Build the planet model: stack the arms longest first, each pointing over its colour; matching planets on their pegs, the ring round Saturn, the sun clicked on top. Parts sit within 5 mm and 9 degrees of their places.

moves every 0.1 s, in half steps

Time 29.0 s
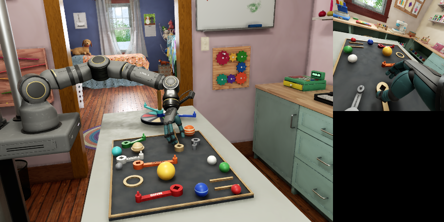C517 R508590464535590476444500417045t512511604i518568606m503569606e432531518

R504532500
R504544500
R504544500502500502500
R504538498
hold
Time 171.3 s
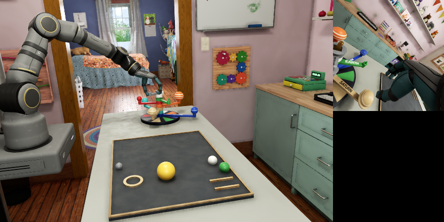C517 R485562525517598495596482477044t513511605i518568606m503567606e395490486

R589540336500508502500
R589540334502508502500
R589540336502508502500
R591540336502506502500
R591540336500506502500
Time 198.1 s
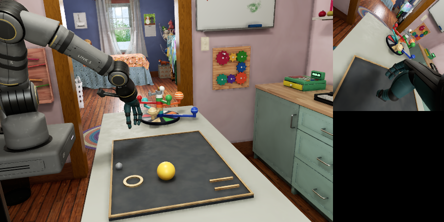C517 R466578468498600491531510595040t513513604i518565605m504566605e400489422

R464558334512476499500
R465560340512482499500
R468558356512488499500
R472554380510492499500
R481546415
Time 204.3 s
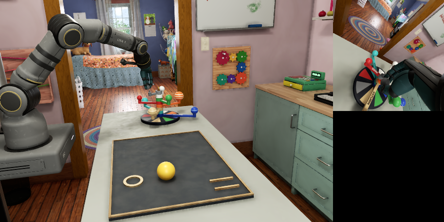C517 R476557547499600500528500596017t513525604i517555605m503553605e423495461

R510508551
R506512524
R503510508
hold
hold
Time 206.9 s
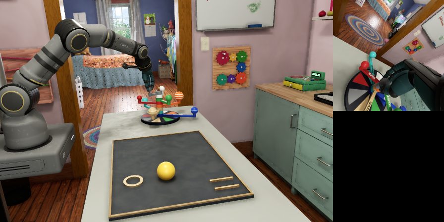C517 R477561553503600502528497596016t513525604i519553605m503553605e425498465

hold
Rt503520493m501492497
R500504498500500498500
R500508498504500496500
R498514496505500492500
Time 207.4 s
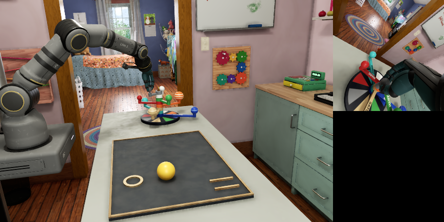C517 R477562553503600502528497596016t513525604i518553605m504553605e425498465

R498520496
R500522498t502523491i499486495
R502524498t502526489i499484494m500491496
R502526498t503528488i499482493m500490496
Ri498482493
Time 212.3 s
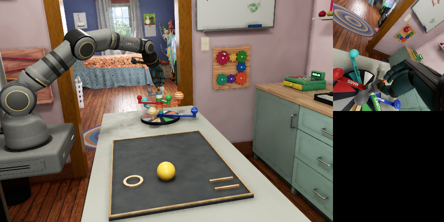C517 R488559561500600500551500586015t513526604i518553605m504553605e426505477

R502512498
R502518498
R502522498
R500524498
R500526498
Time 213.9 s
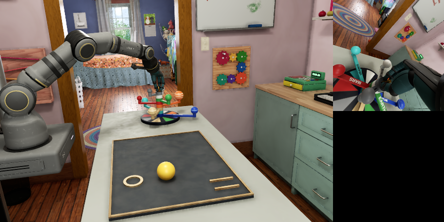C517 R488565561500600500551500586005t514531603i518549604m504548603e427507477

R502482498i500501500
R502472498t499498501
R502464498i500499500m500499500
R500462498t500497501i500503501m500502500
R500466498
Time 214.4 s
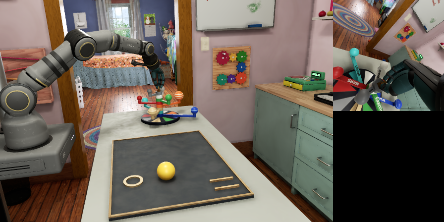C517 R488560560500600500551500586009t513528604i518550605m503551605e427506477

R500474498
R500486498
Rt500499500
hold
hold
R500488498t500503500i500497500m500498500
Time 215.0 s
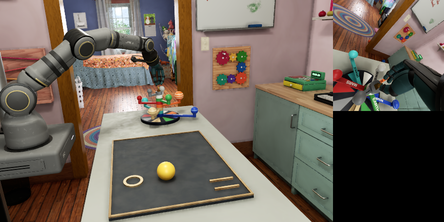C517 R488557561500600500551500586014t513526605i518553605m503553605e426505477

R496476498t500505499i500497499m500499500
R478470502t501514496i500492498m500496499
R456478506t500502500i500499500m500499500
R421506515t501509497i500494498m500497499
R395534519t499494502i500502501m500500501
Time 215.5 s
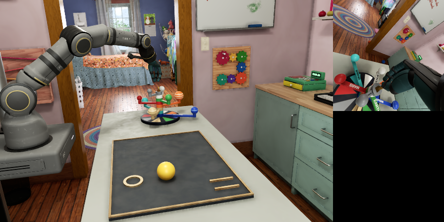C517 R483553562500600500551500586001t513534603i518547604m503550605e423502477

R381562522
R385574520
R413572513
R445560509i500501500
R472542502
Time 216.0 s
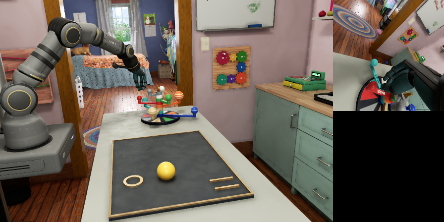C517 R465565565500600500551500586008t512529605i518549605m503550606e415495477

R488524501
hold
hold
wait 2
R502504498
R502508498
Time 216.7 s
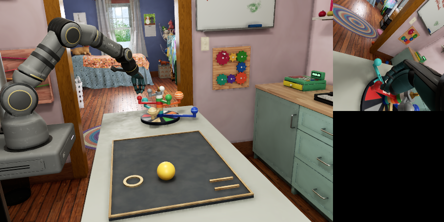C517 R463568566500600499551500586008t512529605i518550605m503550606e415495478

R502512498
R502514498
R500516498
R500516498
R500516498
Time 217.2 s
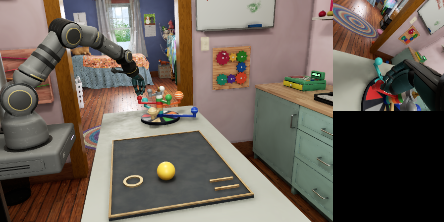C517 R463570566500600499551500586008t512529605i518550605m503550606e416496478

R500516498
R500516498
R500518498
R502518498
R502518498
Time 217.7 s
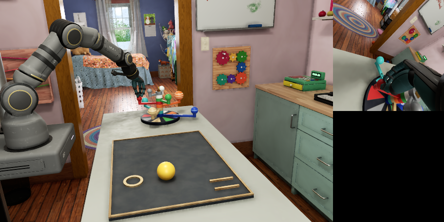C517 R463572566500600500551500586008t512529605i518550605m503550606e416496479

R502518498
R502518498
R502520498
R502520498
R502520498t500501499
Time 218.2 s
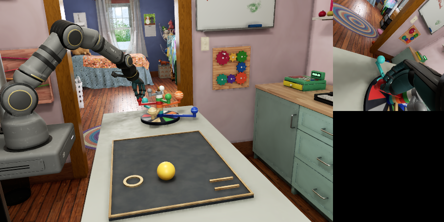C517 R463574566500600500551500586009t512528605i518550605m503550606e416497479

R502504498t501501499m500499499
hold
Rm500498499
Rt501502500
hold
Ri500499500
Rt501498500i500503500m500502500
R502502498t502497500m500503500
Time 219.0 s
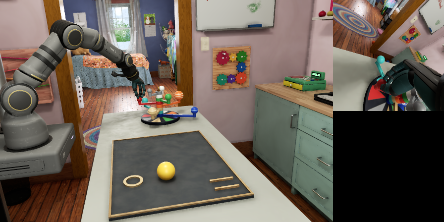C517 R463574566500600500551500586010t512528604i518551605m503550605e416497479

R502500498i500504500m500504500
R502492498t501497500m500502500
R500484498i500501500
R500474498502500502500t500499501
R500468498i500499500
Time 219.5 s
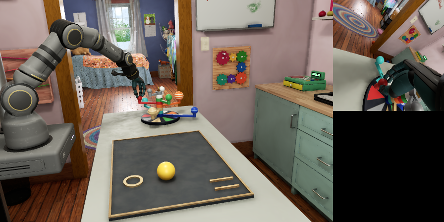C517 R463573566500600499551500586017t513524604i518554605m503554605e416496479

R502468498t499501500
R500470498
R502476498
R502484498
R502490498
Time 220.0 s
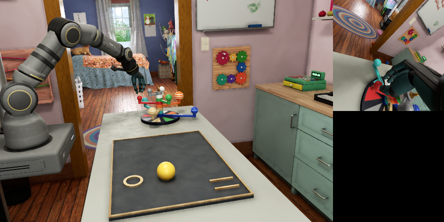C517 R463566566499600500551500586016t513525604i518553605m503554605e415495477

hold
R500500498
hold
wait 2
R500490498t500497500i500503500m500503500
R502474496t500491500i500509500m500509500
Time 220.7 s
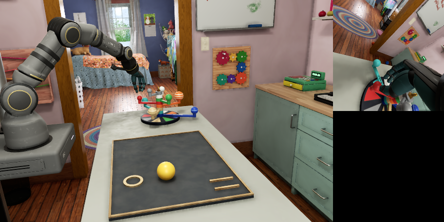C517 R463565566499600500551500586019t512524604i518555605m503555605e415495477

R505452488t500486500i500514500m500514500
R510436473t500483500i500517500m500517500
R519436438t500482500i500518500m500517500
R530448401500502500500t500486500i500513500m500513500
R537470366500504500500
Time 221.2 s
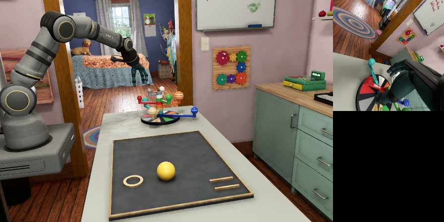C517 R466555557499600500551500586065t512501605i518579606m503578605e413490471

R543492342500506500500
R542512330500508500500
R540524324500508500500
R536534322498510500500
R534540323498510500500
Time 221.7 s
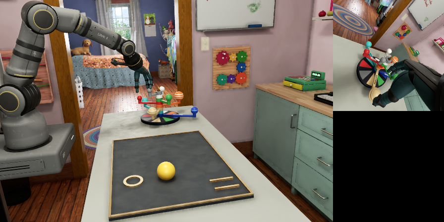C517 R473557526500600501556499583069t512498604i518580606m503580605e406484455

R529546321498512500500
R526548323498512500500
R522552324500512500500
R518552324500510500500
R511554322500510502500e486500447
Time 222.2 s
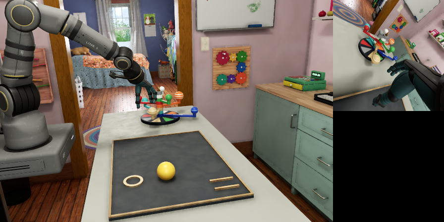C517 R477565493500600501562499579069t512498604i518580606m503580605e400481446

R507554323498510500500e489504445
R503556323498512500500
R502556325498512500500
R496556326500512500500
R494556326500510500500
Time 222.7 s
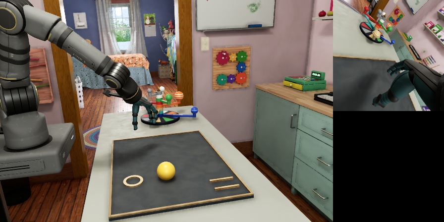C517 R477575461500600501567499574069t512498604i518580606m503580605e399483434

R488558324500510500500
R486560325498510500500
R482562327498510500500
R478562331
R478560349
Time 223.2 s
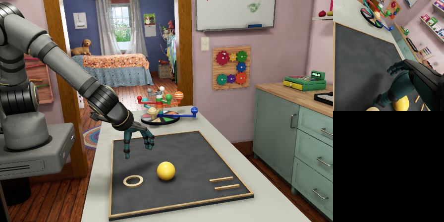C517 R475585432500600501571499570069t512498604i518580606m503580605e399489420

R477554371
R483546411498502502500
R489538445
R496526472
R499516488
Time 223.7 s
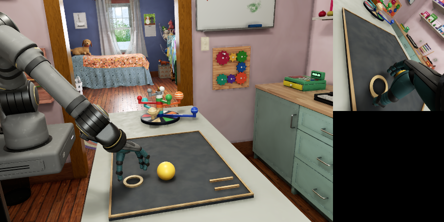C517 R471593414500600500572500570069t512498604i518580606m503580605e399495411

R500508496500500500500
hold
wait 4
R502504504
hold
hold
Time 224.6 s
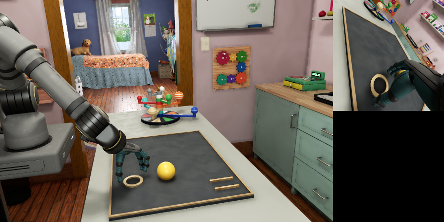C517 R471594414500600501572500570069t512498604i518580606m503580605e399496410

hold
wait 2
Rt500499500i499502500m500495499
Rt501496500i498505500m500478493
Rt500493499i496507499m501461475
Rt500493499i496506498m502465462
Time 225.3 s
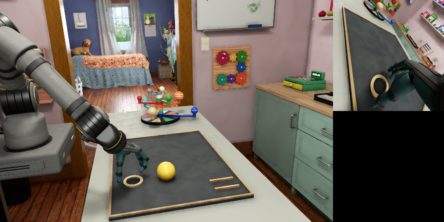C517 R471594414500600501572500570066t513496604i516584605m503565601e399496410

Rt500495499m501480467
hold
Rm501499493
Ri500501500
hold
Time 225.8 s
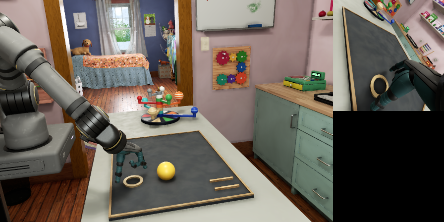C517 R471594414500600501572500570061t513490603i513589604m505537563e399496410

hold
R500506500t500502501i500492502
R500512500t500507501i500488497
R502516500t500510498i500488495
R502520500t500512494i500495494
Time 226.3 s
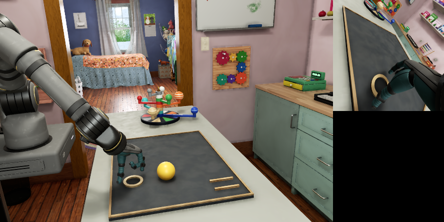C517 R471595414500600501572500570047t512496603i513576601m506537562e399496410

R502520500i500498495
R502520500t501504495
R502520500t497497498i500498500
R502520500t500499500i500492500m500500498
R502520500t499489499i500500499m499500500
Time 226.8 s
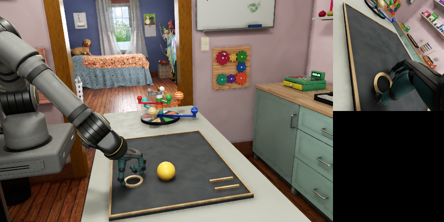C517 R472598414500600501572500570035t514506604i513570598m506537562e400498408

R502520500t499494498
R500522500t499498493m500500501
R500524498
Rt500503496i500499500
Rt500501499i500500501
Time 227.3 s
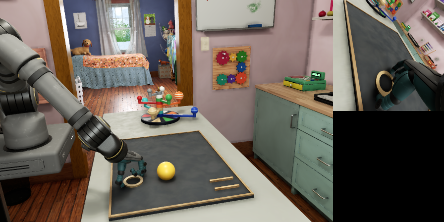C517 R471600414499600500572501569040t513503598i513574597m505537562e401500407

Rt500502498
Ri500501500
R502512502
hold
Rt500503497i500498497
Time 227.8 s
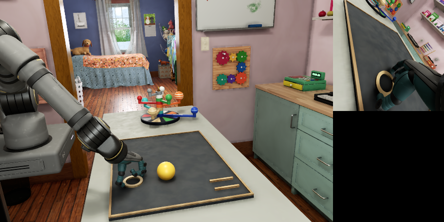C517 R472601414500600500572500570038t513504595i513574596m505537562e401500407

R502510502500500500500t500508495i500492495
Rt500505499i500499500
Ri500497501m500500499
Rt500502502i501496501m500500497
R500502500t500504500i500494499
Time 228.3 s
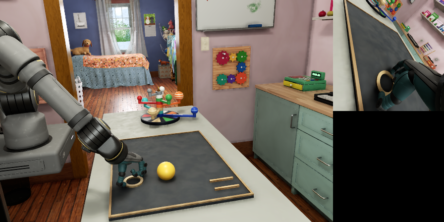C517 R472601414500600500572500570034t513507594i513571595m505537560e401500406

R500500500t500504499m500500497
R500496500m500500497
R500490500t500504499i501496499
R502482502m500500497
R502474506
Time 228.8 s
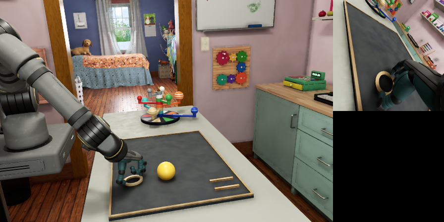C517 R472599414500600500572500570032t513509593i513569594m505537556e401499407

R504462528
R504454554m500500498
R508448592
R510446624502498502500
R512448647504498504500
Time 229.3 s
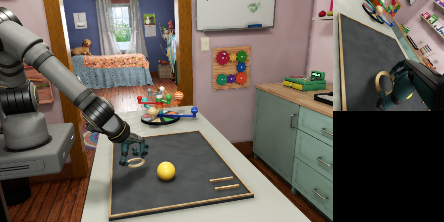C517 R473590427500600500572500570032t513509593i513569594m505537554e399493414

R513450661504496504500
R512456666504496506500
R512458670504496506500
R512462670504496506500
R514462671506496503500
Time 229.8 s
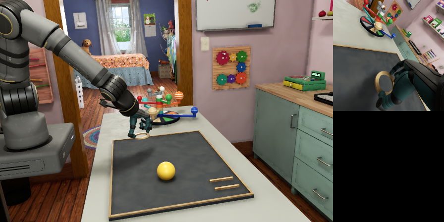C517 R476581458496600503570501571032t513509593i513569594m505537554e401486428

R514464669506496503500
R514464671506496503500
R514466671506496505500
R512468674506496505500
R514472671504496504500
